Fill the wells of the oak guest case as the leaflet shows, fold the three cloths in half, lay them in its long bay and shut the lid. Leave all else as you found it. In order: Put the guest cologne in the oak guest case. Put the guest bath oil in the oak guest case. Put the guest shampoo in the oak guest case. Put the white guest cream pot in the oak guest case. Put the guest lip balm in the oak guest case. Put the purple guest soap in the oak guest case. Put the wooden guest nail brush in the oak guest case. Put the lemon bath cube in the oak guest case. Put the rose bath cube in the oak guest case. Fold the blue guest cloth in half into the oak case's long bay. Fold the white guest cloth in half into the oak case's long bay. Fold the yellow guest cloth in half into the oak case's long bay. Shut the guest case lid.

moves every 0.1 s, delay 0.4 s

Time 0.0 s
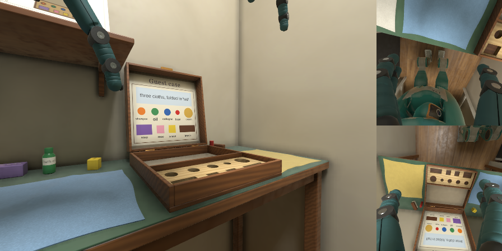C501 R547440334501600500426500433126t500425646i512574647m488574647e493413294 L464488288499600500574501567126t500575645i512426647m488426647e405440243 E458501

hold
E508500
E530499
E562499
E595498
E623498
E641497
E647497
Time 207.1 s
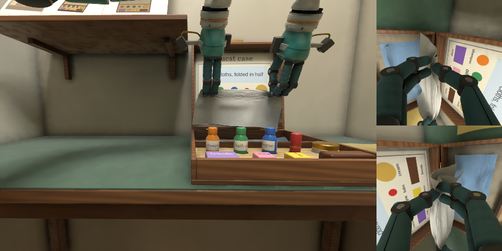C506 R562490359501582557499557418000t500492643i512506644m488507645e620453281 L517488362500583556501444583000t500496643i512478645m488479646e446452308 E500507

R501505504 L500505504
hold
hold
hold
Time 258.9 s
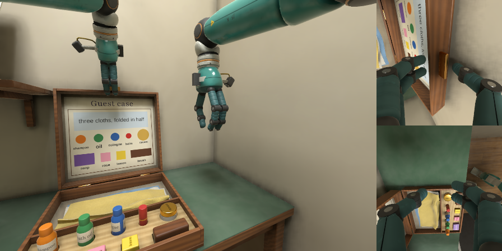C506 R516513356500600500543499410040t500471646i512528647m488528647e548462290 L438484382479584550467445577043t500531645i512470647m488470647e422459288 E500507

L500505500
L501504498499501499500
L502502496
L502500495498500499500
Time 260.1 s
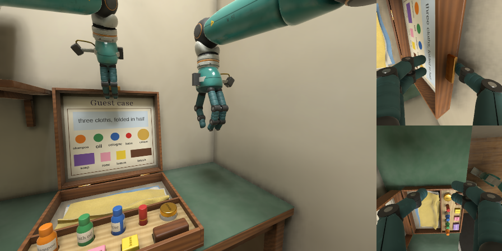C506 R516513356500600499543499410040t500471646i512528647m488528647e548462290 L439487379480586547467449579045t500532646i512470647m488470647e420461287 E500507

L502498494t500497500
L503498494499500500500
L502498495499500500500
L502498495498500499500
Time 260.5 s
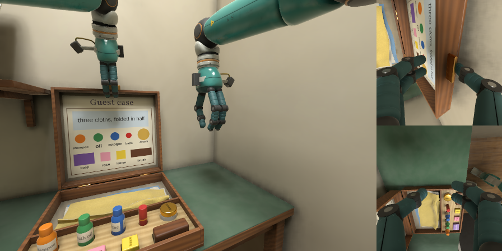C506 R516513356500600500543499410040t500471646i512528647m488528647e548462290 L440487377481587546466451580045t500532646i512470647m488470647e419460287 E500507

L503498495
L503498495499500499500t500499499
L503499495499500499500
L502499495498500500500
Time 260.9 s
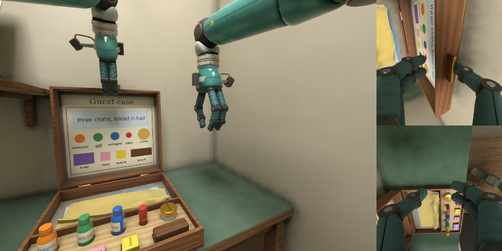C506 R516513356500600500543499410040t500471646i512528647m488528647e548462290 L441486374482588544466453581043t500531646i512470647m488470647e419460287 E500507

L502499495498500500500
L503498495498500499500
L503498494
L503499494499501499500
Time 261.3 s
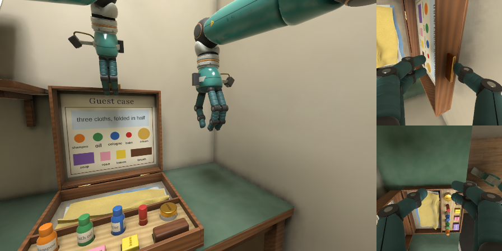C506 R516513356500600500543499410040t500471646i512528647m488528647e548462290 L442485372483589542465455582043t500531645i512470647m488470647e418459287 E500507

L502499495498500499500
L502499495498500500500t500499500
L503499495498500500500
L503499495
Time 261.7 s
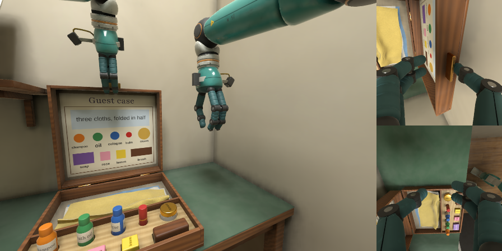C506 R516513356500600500543499410040t500471646i512528647m488528647e548462290 L443485370484590540465457583044t500531645i512470647m488470647e418459286 E500507

L503499495498500499500
L502499495
L502499495499500499500
L502499495498500499500
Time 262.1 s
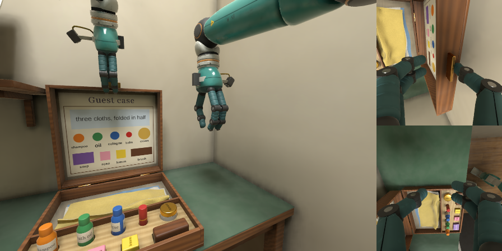C506 R516513356500600500543499410040t500471646i512528647m488528647e548462290 L445484368485592537465460585044t500531645i512470647m488470647e418458286 E500507

L502499495t500499500
L503499495499500500500
L502500496499500499500
hold
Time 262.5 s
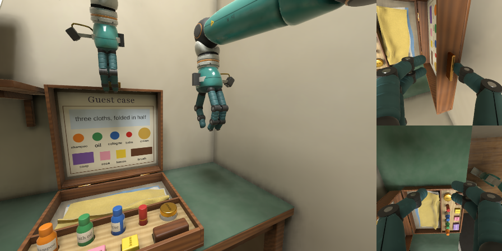C506 R516513356500600499543499410040t500471646i512528647m488528647e548462290 L445484366486593535464462585044t500531645i512470647m488470647e417458286 E500507

hold
L500496501494500499500t500499500i500502500m500502500
L500494502489500497500t500499500i500510500m500510500
L501495500492500497500t500501500i500512500m500512500
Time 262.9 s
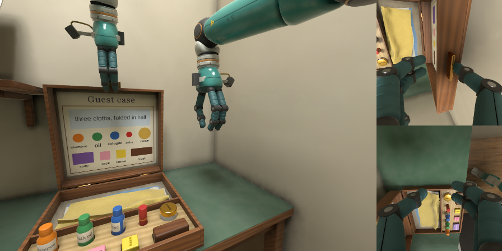C506 R516513356500600500543499410040t500471646i512528647m488528647e548462290 L446484364487593533464464586044t500531645i512470647m488470647e417458286 E500507

L501498498t500499500i500509500m500508500
L501498498t500494499i500500499m500500499
L501498498t500489498i500501498m500500498
L502499498t500485496i500504497m500504497
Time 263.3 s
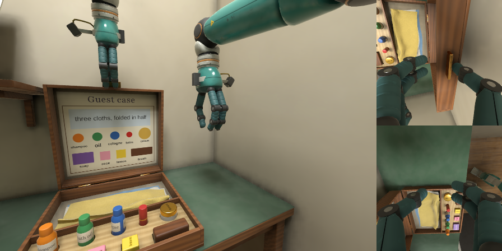C506 R516513356500600500543500410040t500471646i512528647m488528647e548462290 L446482364490597524463474589039t500531645i512475647m488475647e423455287 E500507

L502500497m500505498
L503501493501500501500t500489498i500507499m500507499
L505501489502500501500m500506499
L507502486502500501500t500494499i500505500m500505500e483499494
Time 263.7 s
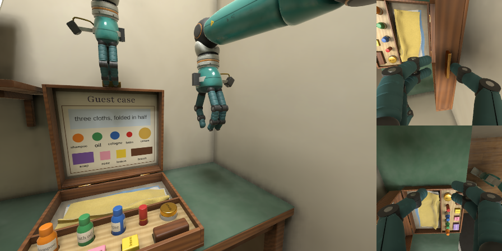C506 R516513356500600500543499410040t500471646i512528647m488528647e548462290 L447482363490597523463474589025t500523644i512481645m488481645e424455287 E500507

L507503486502500501500t500494498i500505499m500505499e484494493
L507503487502500501500t500495499i500505500m500505500e486494493
L507503487502500501500t500495499i500504499
L508504486503500501500t500498500i500502500m500502500
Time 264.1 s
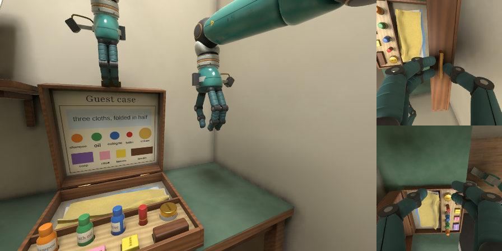C506 R516513356500600499543499410040t500471646i512528647m488528647e548462290 L449482360489596525463472589010t500514642i512487644m488487644e421456287 E500507

L508505485505500501500t500500501m500500501
L508506484505500502500t500501502i500500501m500499501
L508506484505500503500t500502501i500499501
L507506484505500503500t500502501i500498501m500499501
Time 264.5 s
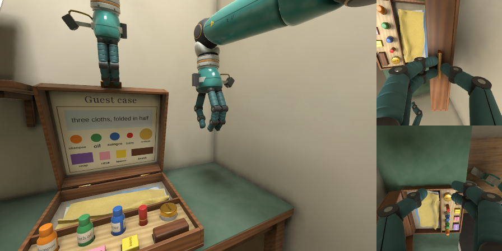C506 R516513356500600499543499410040t500471646i512528647m488528647e548462290 L452484353487595530464467587003t500510642i512490644m488491644e413455284 E500507

L507506485505500502500t500502501i500499501m500499501e491498495
L504504491503500501500t500505502i500495502m500494502e494496496
Li500495501m500495501
L500500500t500503501
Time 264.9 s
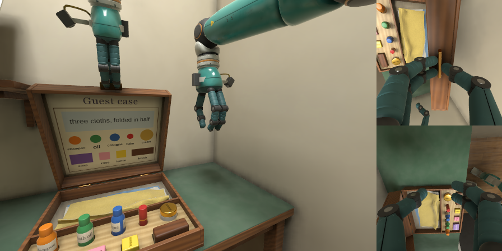C506 R516513356500600499543499410040t500471646i512528647m488528647e548462290 L455486347484592537465460585006t500512644i512489645m488490645e409456282 E500507

hold
hold
L502502497501500500500
L503504493502500501500
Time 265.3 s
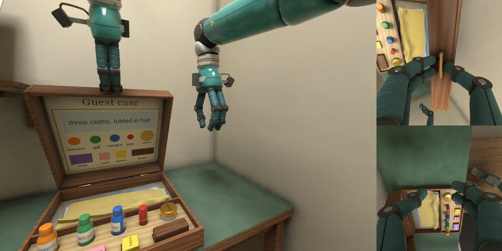C506 R516513356500600499543499410040t500471646i512528647m488528647e548462290 L456487344483590540466456583015t500517645i512485647m488485647e406455281 E500507

L504505490503500501500
L506507488503500501500
L508508486504500502500
L508509485504500502500
